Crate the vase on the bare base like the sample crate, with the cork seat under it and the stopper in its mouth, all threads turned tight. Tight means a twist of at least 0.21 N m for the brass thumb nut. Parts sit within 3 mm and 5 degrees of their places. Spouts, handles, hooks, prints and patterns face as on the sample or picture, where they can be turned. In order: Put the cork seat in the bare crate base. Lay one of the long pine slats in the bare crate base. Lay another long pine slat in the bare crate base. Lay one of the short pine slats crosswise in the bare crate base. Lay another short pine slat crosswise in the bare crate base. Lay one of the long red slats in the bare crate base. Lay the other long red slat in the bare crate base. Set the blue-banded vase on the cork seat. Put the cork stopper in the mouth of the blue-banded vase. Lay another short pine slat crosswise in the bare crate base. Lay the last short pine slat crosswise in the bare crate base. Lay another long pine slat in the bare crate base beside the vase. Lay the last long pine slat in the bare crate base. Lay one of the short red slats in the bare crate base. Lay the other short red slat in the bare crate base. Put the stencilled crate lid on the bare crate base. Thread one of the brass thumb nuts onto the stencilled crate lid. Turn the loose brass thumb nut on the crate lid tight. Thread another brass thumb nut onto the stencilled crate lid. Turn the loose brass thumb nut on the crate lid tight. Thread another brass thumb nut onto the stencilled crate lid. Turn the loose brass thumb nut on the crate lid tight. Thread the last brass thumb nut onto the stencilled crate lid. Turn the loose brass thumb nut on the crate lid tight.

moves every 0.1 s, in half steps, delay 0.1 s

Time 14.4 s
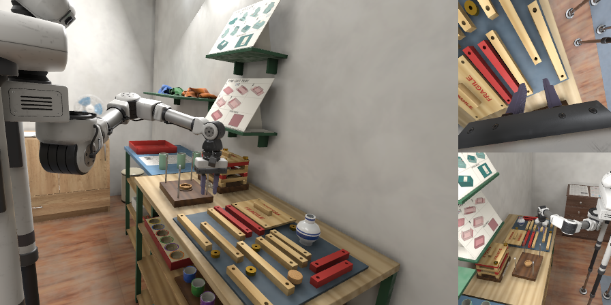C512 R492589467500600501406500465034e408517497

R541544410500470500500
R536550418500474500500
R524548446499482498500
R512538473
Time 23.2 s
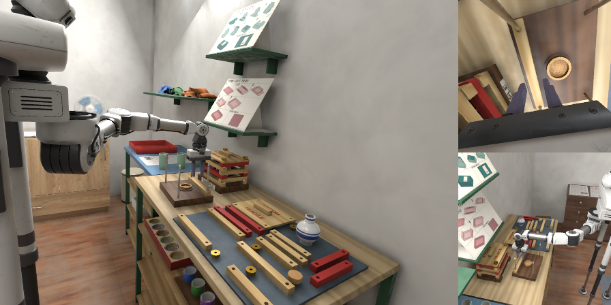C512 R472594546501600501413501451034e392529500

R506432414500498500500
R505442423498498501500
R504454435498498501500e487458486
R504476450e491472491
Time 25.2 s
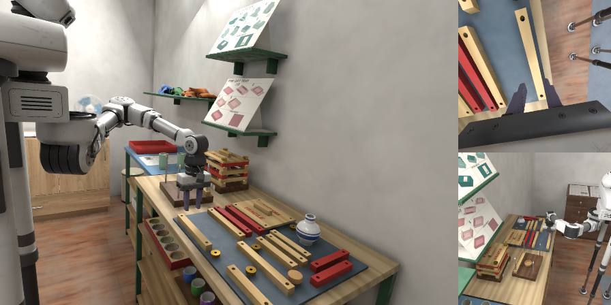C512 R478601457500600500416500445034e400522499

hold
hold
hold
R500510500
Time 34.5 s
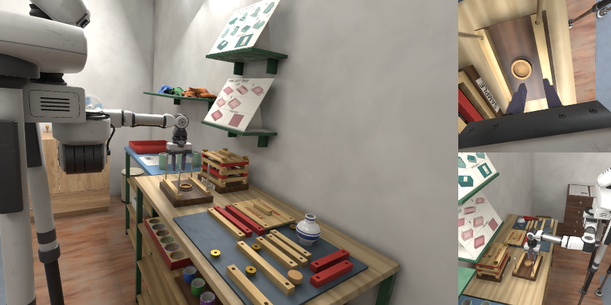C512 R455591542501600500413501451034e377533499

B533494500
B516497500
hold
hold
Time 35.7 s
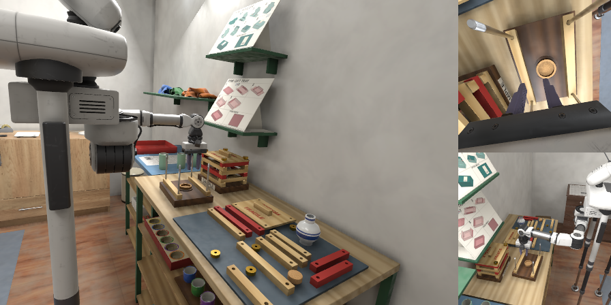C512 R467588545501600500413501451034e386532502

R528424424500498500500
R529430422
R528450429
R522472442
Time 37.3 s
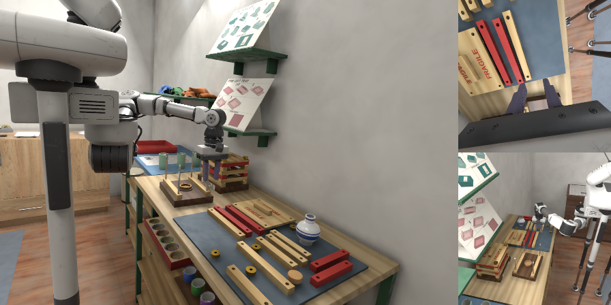C512 R493578476500600501415501448034e406515505

R541522394497498499500e603508509
R541522394
R540520393
R540520393500498500500e622508485
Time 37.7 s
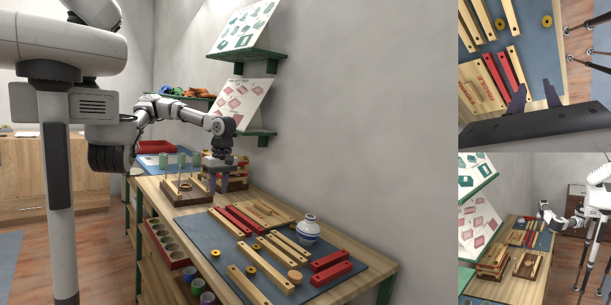C512 R502583450501600500415501447034e434516506

R543520394e631528479
R543522394e627524470
R540522393
R538520393
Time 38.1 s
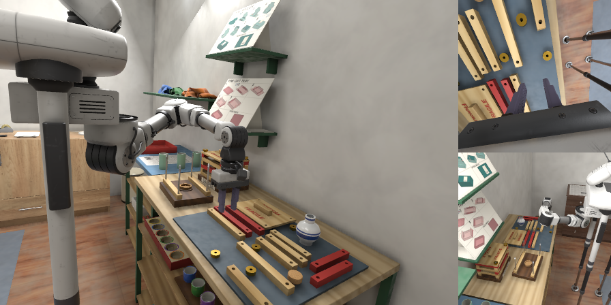C512 R511588428500600500416500446034e461519499

R540520393499498498500
R541522394
R541522394500498500500
R541522394
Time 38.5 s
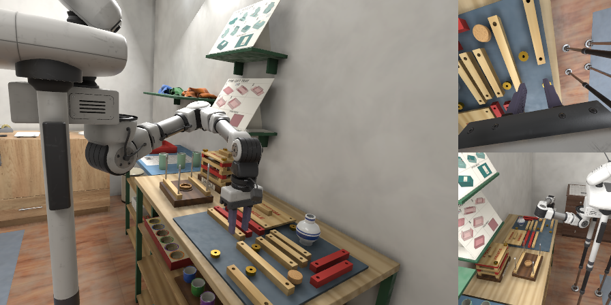C512 R518592408501600501416501446034e478519489

R538528398
R534536408
R523540437
R512536468497498499500
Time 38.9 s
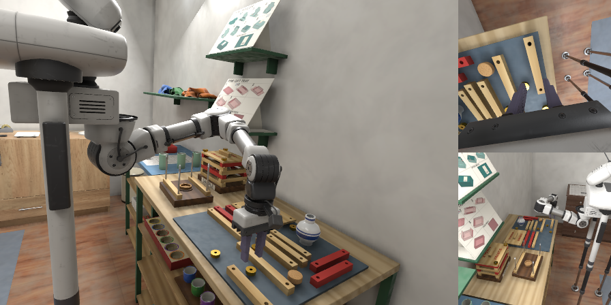C512 R526598387500600501416501445034e495522471

R505522491
hold
hold
hold
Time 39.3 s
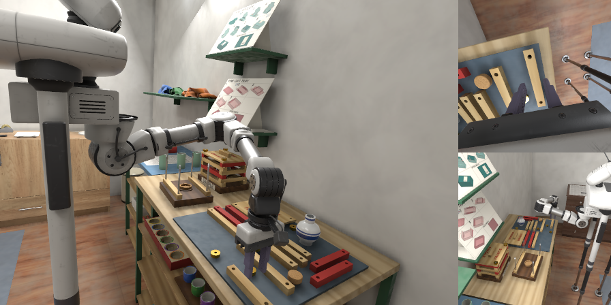C512 R527603383500600500417500444034e499525467

R500510500
R500524500
R501542502
R501550502
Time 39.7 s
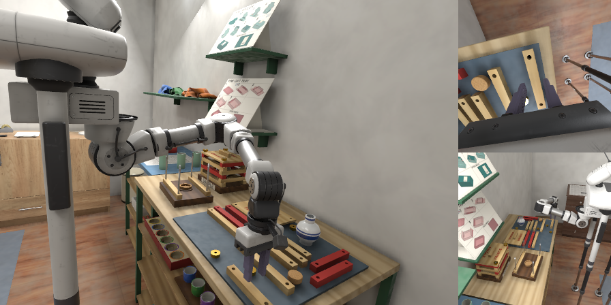C512 R527607383501600500417500444034e499528467

R501552502
R500544500500502500500
R500534500
R500524500502500499480
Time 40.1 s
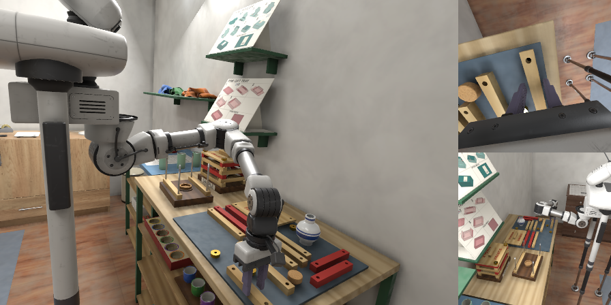C512 R528617384500600500416500445034e501533467

R500514500
R500506500500500500500
R500502500
hold
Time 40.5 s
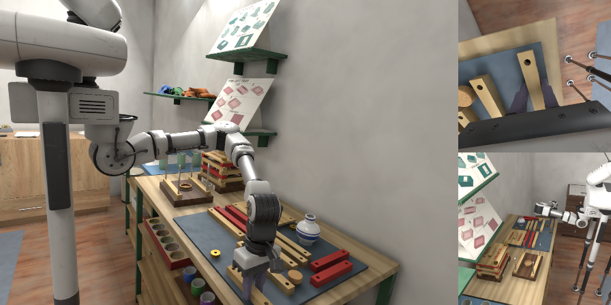C512 R528619383501600500417501445023e501533466

hold
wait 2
R500484500
R498468505500498500500
R490454526500492500500
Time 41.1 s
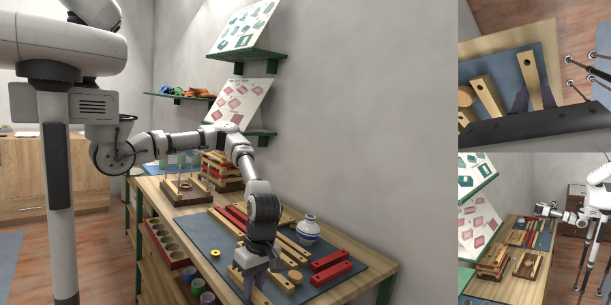C512 R528618383501600500417501445023e501533466

R481448550500484500500
R471448574500478500500
R466452587500472500500
R465456594500470500500
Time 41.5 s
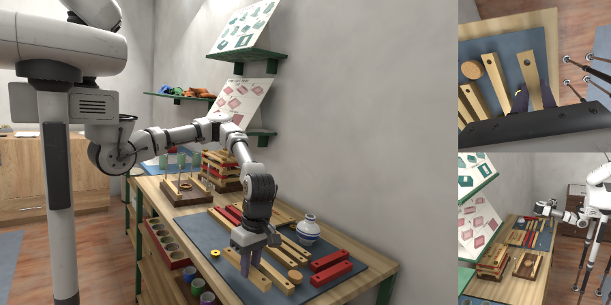C512 R524608393501600500422501437023e493526475

R465456594501470502500
R463456595501470502500
R463456595501470502500
R465456594500472500500e397500563
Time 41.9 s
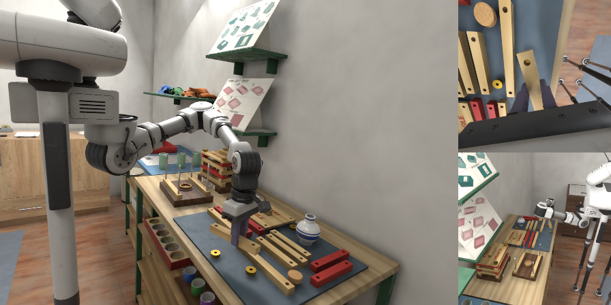C512 R517598412501600500438501422023e475518490

R465456594500472500500e394520562
R465456594500470500500e393512550
R463456595501470502500e391494535
R462456593501470502500
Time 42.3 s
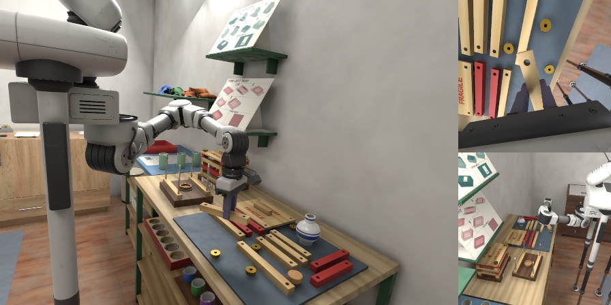C512 R508588435501600500458500409023e446519504

R465456594501470502500
R465456594501470502500
R465456594500472500500
R465458594502472499500
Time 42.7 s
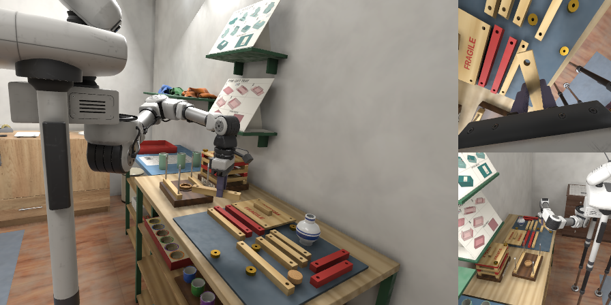C512 R502580452500600500476500403023e429517507

R463458595500470500500
R465456594501470502500
R463456595501470502500
R465456594501470502500
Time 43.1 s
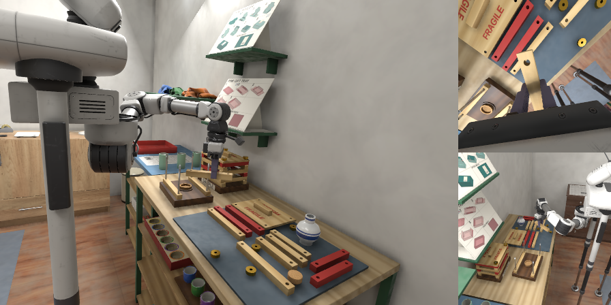C512 R494571472501600500497500400023e409515505

R465456594500470500500
R463456595502472499500
R463458595503472501500
R464456592501470502500
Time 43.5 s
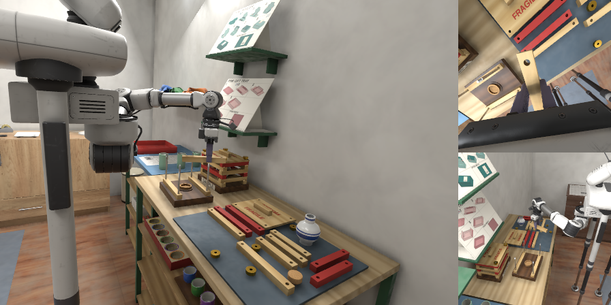C512 R485560494501600500521500402023e394513500

R464456592500470500500
R464460592500472500500
R466466587500474500500
R476480565501478502500
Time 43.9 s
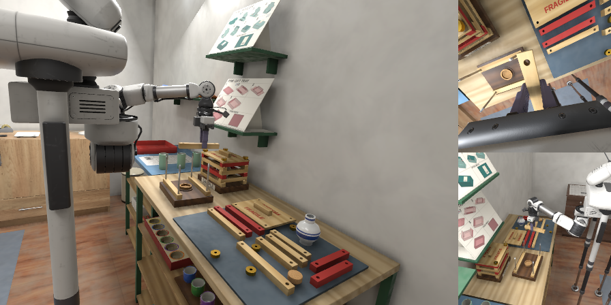C512 R479552511501600500538500408023e390512498

R486494541503486501500
R494502520
hold
R500502500500500500500
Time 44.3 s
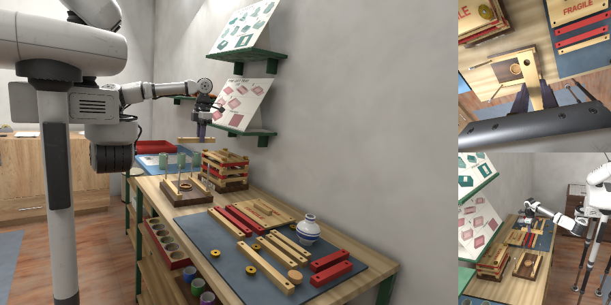C512 R475550521500600500548500412023e389511497

hold
R500500500
hold
R500506500
R500520500
R500540500
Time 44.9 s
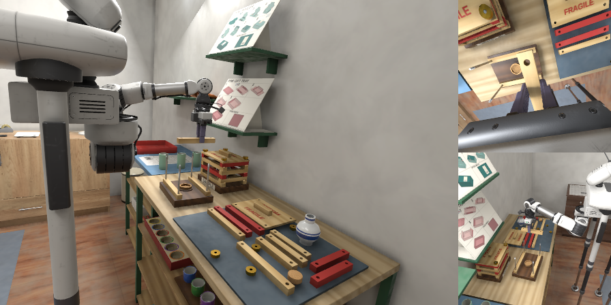C512 R475550521500600500548500412023e389511497

R500558500
R500570500
R500574500
R500566500
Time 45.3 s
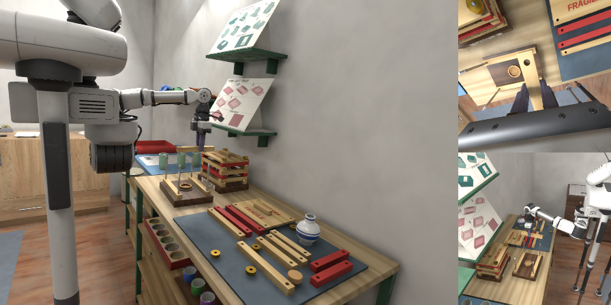C512 R475561521500600500548500412023e388516499

R500550500
R500530500
R500512500
hold
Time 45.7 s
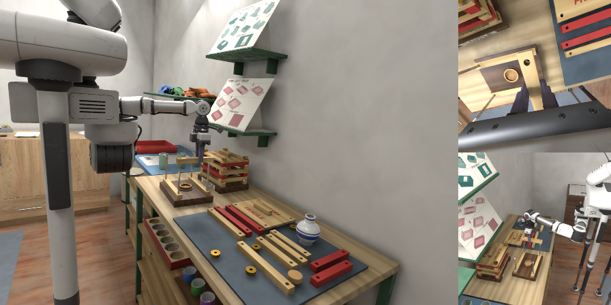C512 R475572521500600500548500412023e387521500

hold
hold
R500502500
R497506499
R497510499
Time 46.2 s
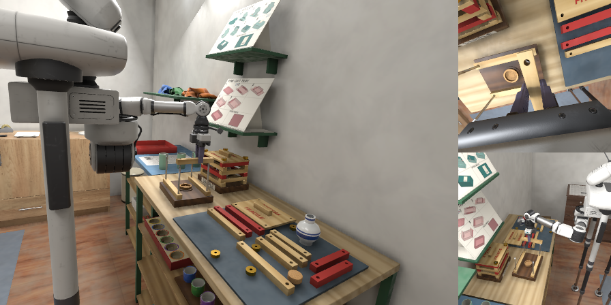C512 R475573521500600501548500412023e387521500

R500512500
R500510500
hold
R500500500
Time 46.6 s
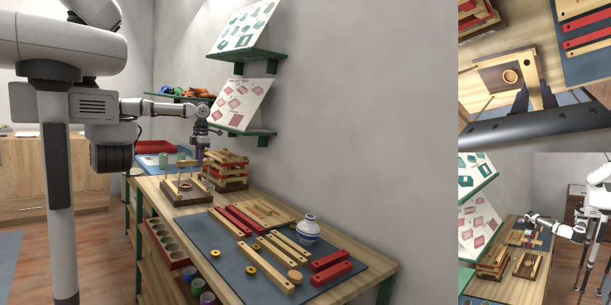C512 R475575521500600501548500412023e386522500

hold
R500502500
R500514500
R500530500
R500554500e499532507
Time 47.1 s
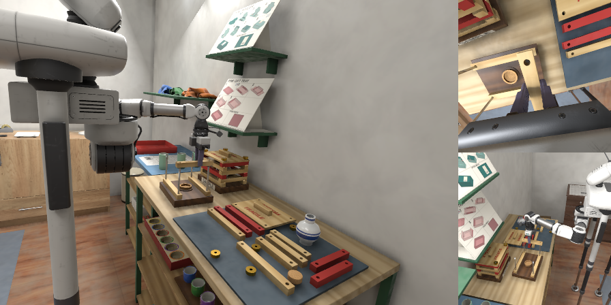C512 R475577521500600501548500412023e386523500

R500576500
R500588500
R500590500
R500582500
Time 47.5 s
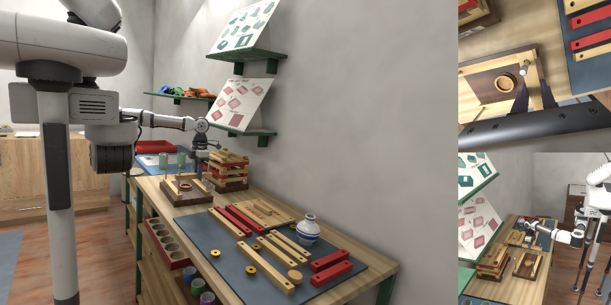C512 R475593521500600500548500412023e386530502

R500570500
R500548500
R500528500500500500511
R500512500
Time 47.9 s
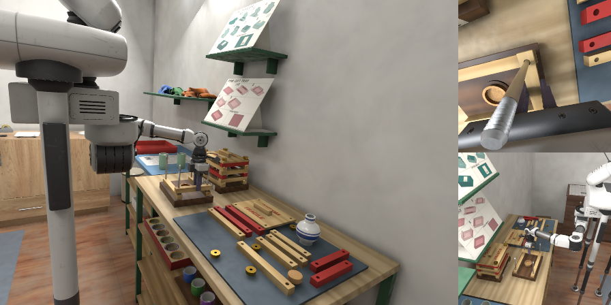C512 R475606521500600500548500412023e386537503

hold
hold
hold
hold
R500482500
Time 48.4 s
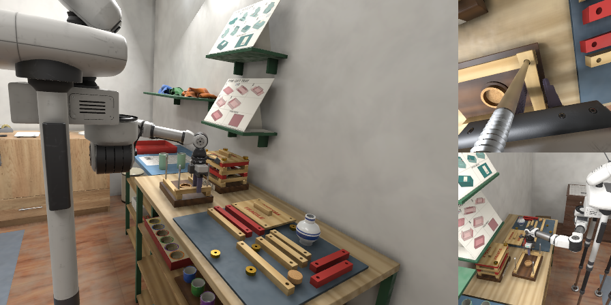C512 R475607521500600500548500412034e386538503

R502464499
R506446493500502500500
R512440484500506500500
R517454479500510500500
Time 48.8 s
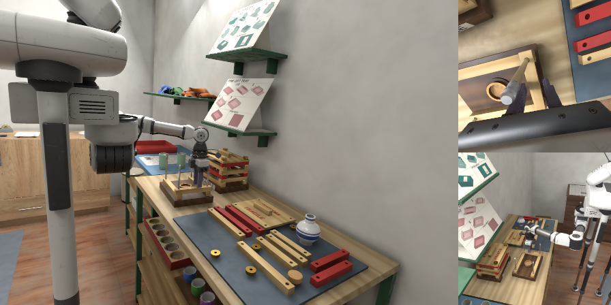C512 R476599520500600501548500412034e386535503

R520476476500512500500
R525492467500514500500
R532494459500518500500
R532496459500518500500
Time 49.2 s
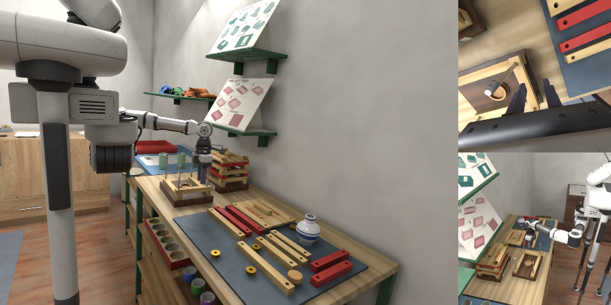C512 R480594514500600501539501408034e389531504

R531498462500518500500
R543502448500524500500
R558504428500532500500e559508520
R567504414500538500500
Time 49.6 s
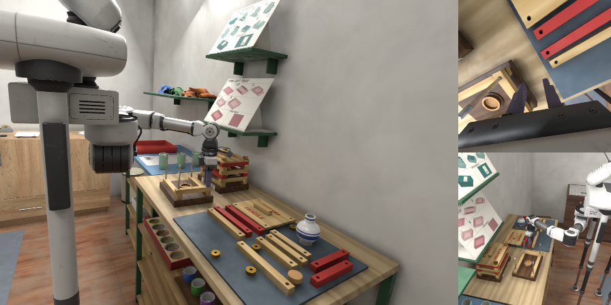C512 R489593504500600501524501403034e396531506

R570504410500540500500
R571504409500540500500
R572504411500538500500
R571504409497538499500
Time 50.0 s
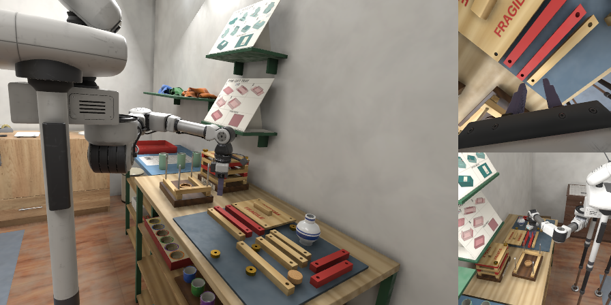C512 R505594483500600501492501400034e419531510

R570506410497540499500
R570506412500540500500
R572504411500540500500
R572504411500540500500
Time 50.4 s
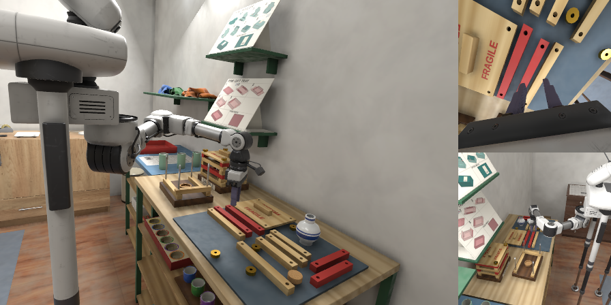C512 R518595467500600501468501405034e435532510

R571504409499540498500
R571504409499540498500e606514464
R572504411500540500500e602516459
R570506412500540500500
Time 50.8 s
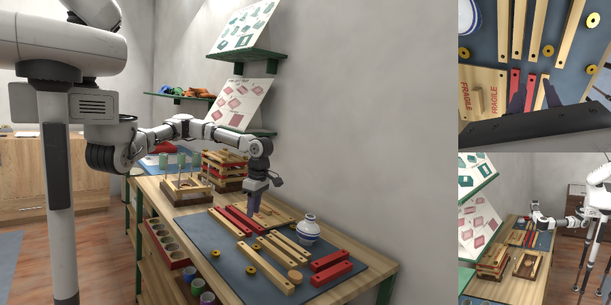C512 R533596448500600500442500419034e458533504

R570506412499538498500
R569514413499538498500
R564522422500534500500
R542530446500524500500
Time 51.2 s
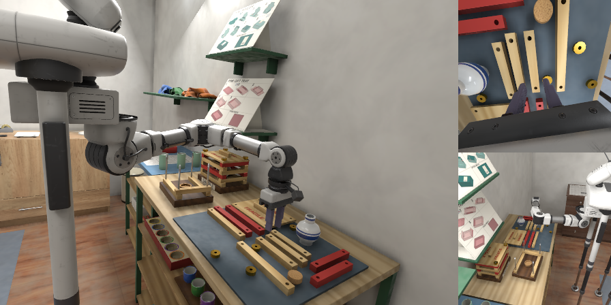C512 R548598430500600500421500438034e478536493

R521530473499512498500
R508520492
R501508497
hold
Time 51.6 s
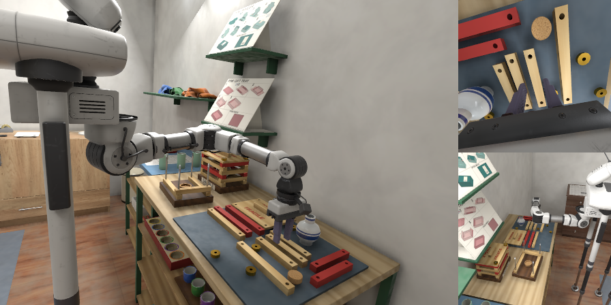C512 R552603424501600500417501445034e486539487

hold
R501510502
R500522500
R500538500
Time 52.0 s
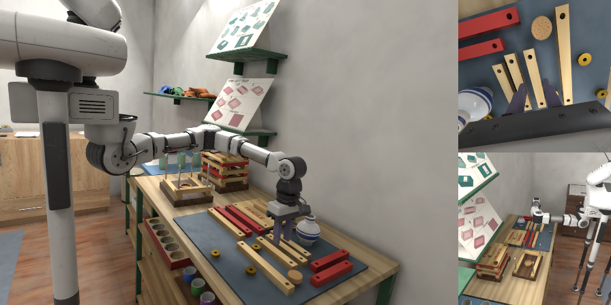C512 R552605424501600500417501445034e486539487

R500548500
R500548500
R500542500
R500532500
